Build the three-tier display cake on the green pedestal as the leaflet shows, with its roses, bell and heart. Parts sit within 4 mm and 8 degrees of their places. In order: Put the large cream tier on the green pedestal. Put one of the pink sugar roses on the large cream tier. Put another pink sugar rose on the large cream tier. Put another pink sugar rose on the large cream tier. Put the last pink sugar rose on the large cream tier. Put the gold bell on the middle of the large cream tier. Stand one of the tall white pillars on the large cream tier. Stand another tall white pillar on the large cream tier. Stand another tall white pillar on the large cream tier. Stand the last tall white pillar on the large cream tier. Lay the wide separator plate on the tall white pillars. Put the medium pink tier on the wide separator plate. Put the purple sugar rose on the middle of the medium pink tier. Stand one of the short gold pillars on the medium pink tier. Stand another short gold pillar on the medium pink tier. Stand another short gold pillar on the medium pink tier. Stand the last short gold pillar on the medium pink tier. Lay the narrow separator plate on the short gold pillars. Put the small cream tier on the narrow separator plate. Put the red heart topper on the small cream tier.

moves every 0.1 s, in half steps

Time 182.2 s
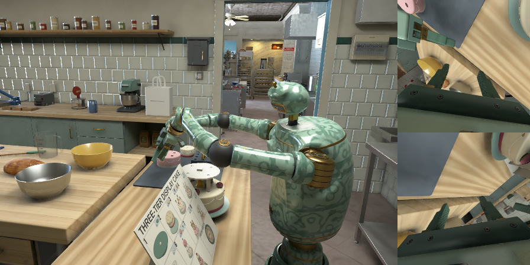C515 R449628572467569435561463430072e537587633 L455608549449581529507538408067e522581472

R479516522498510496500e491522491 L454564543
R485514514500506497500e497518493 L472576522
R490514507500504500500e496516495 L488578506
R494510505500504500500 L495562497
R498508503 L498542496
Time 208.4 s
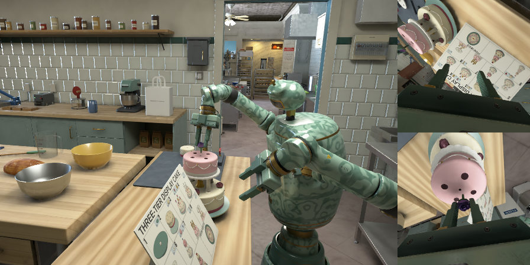C515 R504592520484592465591500458027e539547608 L534598441442570541491545411065e631591415

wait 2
R500504503
R499508504502500501500
R499510509
R497512510503500500500
R498512506
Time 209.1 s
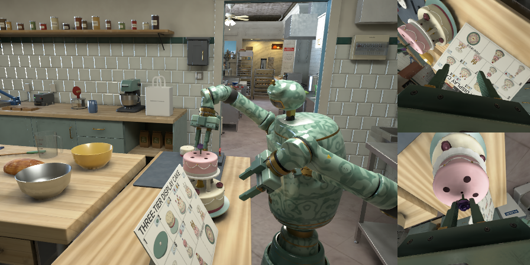C515 R504594522484593466591501458027e539548609 L534598441442570541491545411065e631591415

R500512503
R502512501
R503508500
R502504501
hold
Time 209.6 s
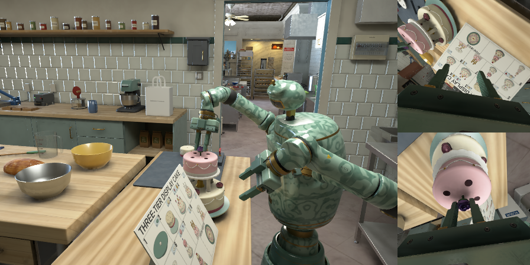C515 R504597522484593467591501458027e538549609 L534598441442570541491545411065e631591415

R500500500
hold
hold
R502506501
R502512501
R502514501
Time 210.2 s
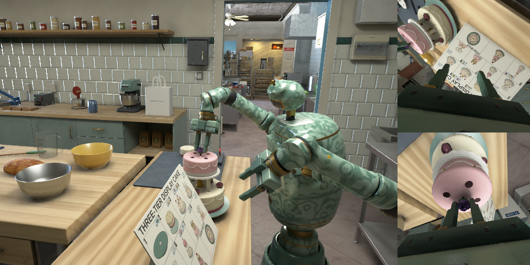C515 R504598522484593467591501458027e538550609 L534598441442570541491545411065e631591415

R500514500
R500512500
R502508501500500500514
hold
hold
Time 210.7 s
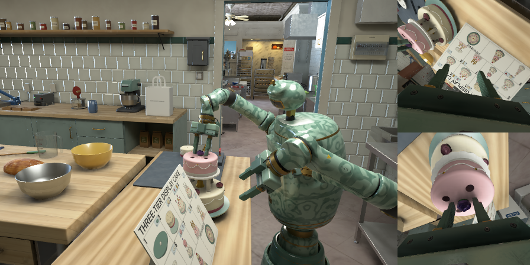C515 R504601522484593467591501458041e537551610 L534598441442570541491545411065e631591415

hold
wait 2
R500490500
R500480500
R503468500
R502462504
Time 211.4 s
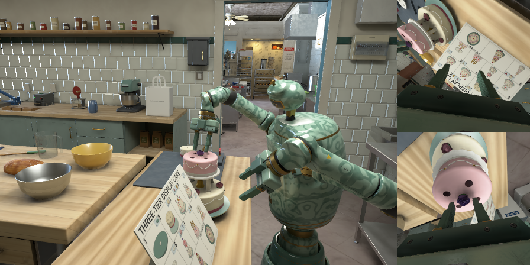C515 R504596522484593467591501458041e538550609 L534598441442570541491545411065e631591415

R501466526
R503478551e513484546
R503500578
R505522597
R504534604
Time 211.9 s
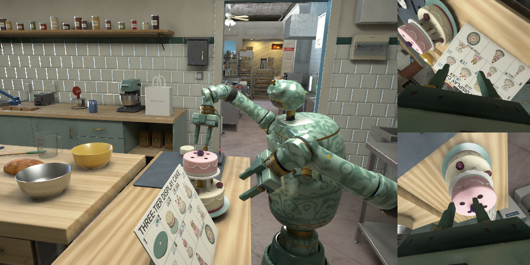C515 R504596540483593466591501458041e541548624 L534598441442570541490545411065e631591415

R503536603
R503538603
R504538604e530530593
R504536604
R504536604
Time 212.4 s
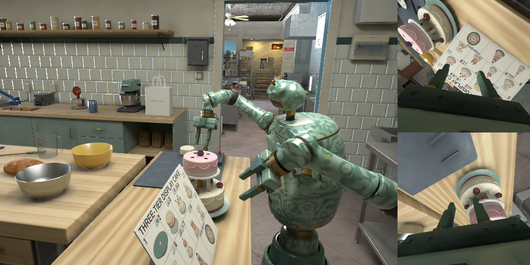C515 R505605568483593466591501458041e547557650 L534598441442570541490545411065e631591415

R506538602
R503538603500498500500
R503538603
R504538604
R504536604e558536553
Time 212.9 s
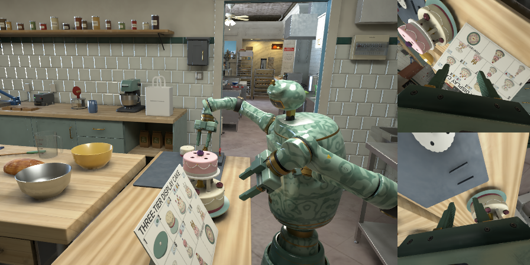C515 R505615596484592465591501459041e560570670 L534598441442570541490545411065e631591415

R503536603503500500497
R503536603
R503536603
R504536604
R504536604
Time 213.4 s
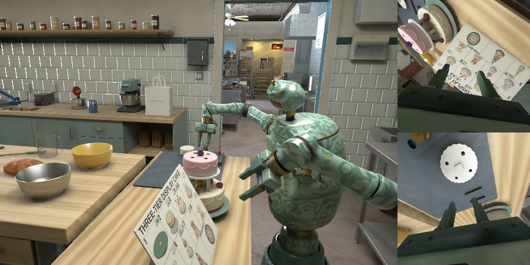C515 R506625624484593466591501459038e576581681 L534598441442570541491545411065e631592415

R504536601500500500500
R503536598
R504532591
R503526578
R501518557
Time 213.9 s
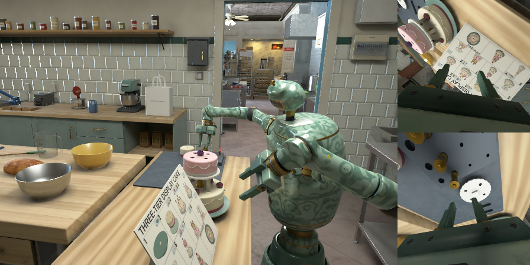C515 R507634648484592465591500459038e586588685 L534598441442570541491545411065e631592415

R500512537
R501508523
R501504513
hold
hold
hold
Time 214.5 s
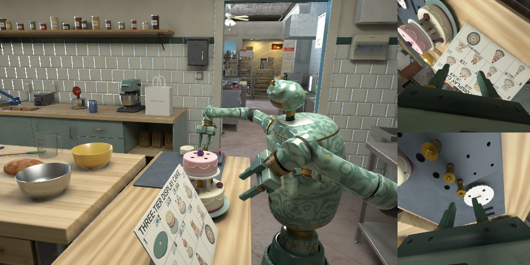C515 R507635653484593466591500459038e588588685 L534598441442570541491545411065e631592415

hold
hold
R501514506
R500528510
R500532507
R500530503
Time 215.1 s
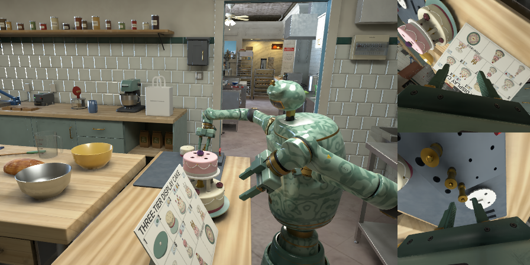C515 R507640654484593465591500459038e588589685 L534598441442570541491544411065e631592415

R502524501
R502516501
R500512500
R500508500
hold
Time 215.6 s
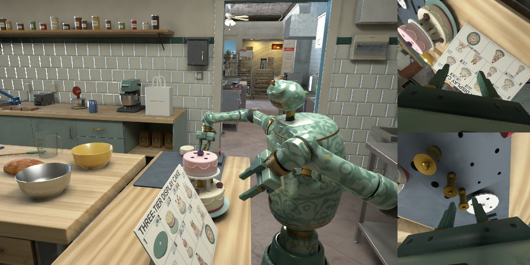C515 R507645654484593465591500459038e588590685 L534598441442570541491544411065e631592415

hold
R500500500500502500462
hold
hold
hold
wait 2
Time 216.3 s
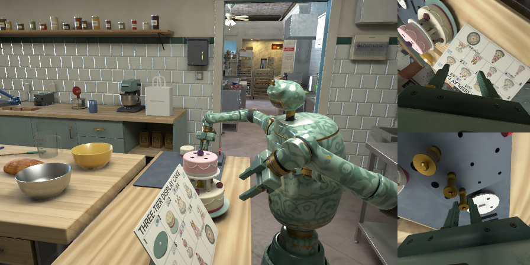C515 R507645654484593466591500459022e588590685 L534598441442570541491544411065e631592415

R502490501e499490502
R502478501
R501464498
R501456496
R499446487
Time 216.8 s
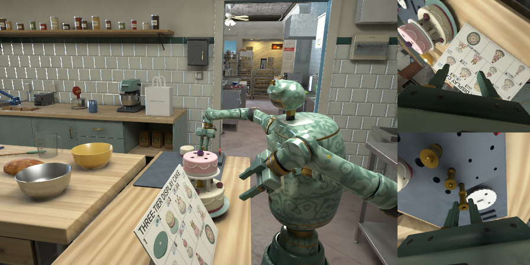C515 R507638654484593466591501459022e588588685 L534598441442570541491544411065e631591415

R498440472
R495436445
R493436424
R492446411
R493454404
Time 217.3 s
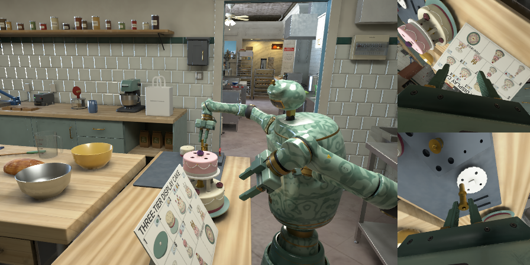C515 R505622638484593466591501458022e582583683 L534598441442570541491544411065e631591415

R492458401e456464479
R491458403e453456474
R491460403
R492460401
R494458402
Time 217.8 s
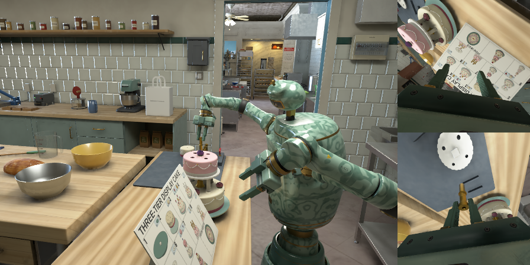C515 R503611611484593467591501458022e568572676 L534598441442570541491544411065e631591415

R494458402
R492458401
R491460403
R491458403e457452437
R491458403
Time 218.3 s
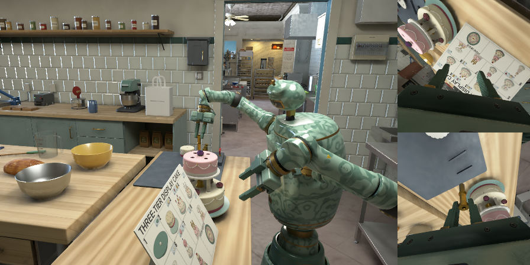C515 R501600584484593466591501458022e554560660 L534598441442570541491544411065e631591415

R491458403
R493460404
R493460404
R491458403
R491458403e481466410
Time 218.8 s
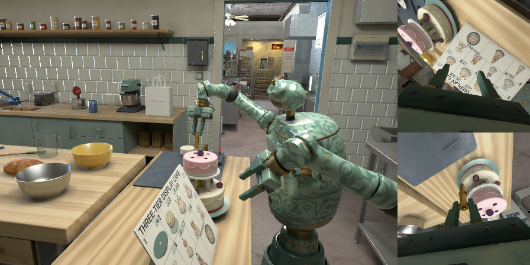C515 R499589557484593467591501458022e544550638 L534598441442570541491544411065e631591415

R491458403
R491458403
R491458403e482496401
R491460403e478516400
R490466404e481526396
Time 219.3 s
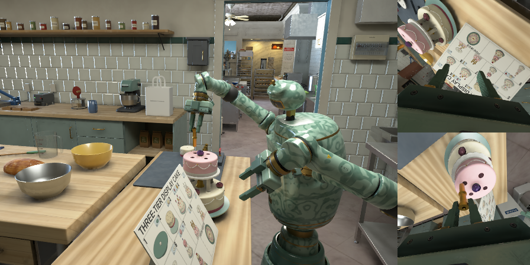C515 R497579530484593466591500459022e540547611 L534598441442570541491544411065e631591415

R490486417e489526406
R492508433e493530431
R493520461e491526464
R496524485
R498520499
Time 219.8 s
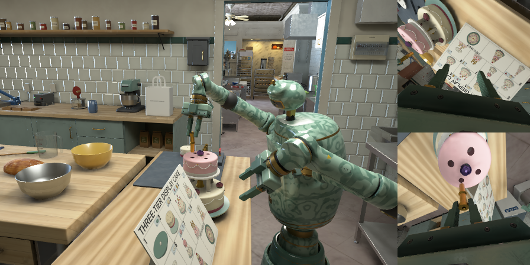C515 R495581515484593466591501458022e537553595 L534598441442570541491545411065e631591415

R499512502
hold
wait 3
R502500501
hold
hold
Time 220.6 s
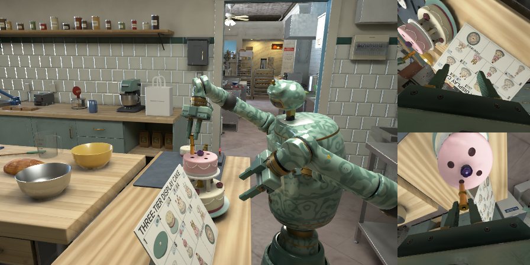C515 R495582515484593466591501458022e536554596 L534598441442570541491545411065e631591415

hold
R502502501
R502508501502500501500
R503510500
R504512501500500503500
R503512502
